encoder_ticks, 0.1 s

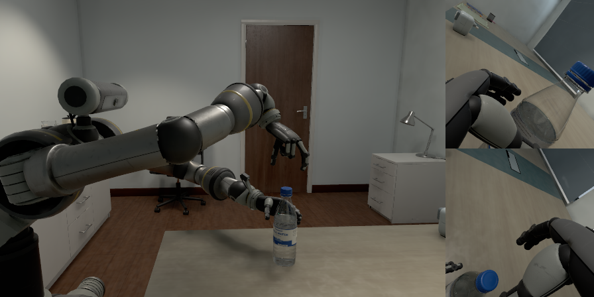R joints 145 14 -83 68 -120 105 -94, 835 -68 284, 0 0 -100, 77 -64 0, 74, tips 13 -5 104, 20 80 105, 5 83 105, -9 34 55, -18 33 51. L joints 107 33 -79 86 -144 5 -62, 832 -44 126, 6 -98 -18, -100 -6 0, 79, tips 13 7 104, 18 -84 105, 3 -85 105, -10 -86 102, -24 -85 87. Torso joints 80. Camera 625 -847 466, 4 98 -17, 100 -5 0
3696,2202,1109,2818,684,3247,974,74,13,-5,104,20,80,105,5,83,105,-9,34,55,-18,33,51,3260,2418,1151,3026,406,2108,1345,79,13,7,104,18,-84,105,3,-85,105,-10,-86,102,-24,-85,87,80

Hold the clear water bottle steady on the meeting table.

3697,2196,1108,2808,684,3252,981,57,13,6,104,20,76,105,5,72,105,-8,34,56,-18,33,51,3222,2359,1202,2997,424,2142,1279,70,13,1,104,18,-79,105,3,-80,105,-10,-81,102,-24,-82,89,80
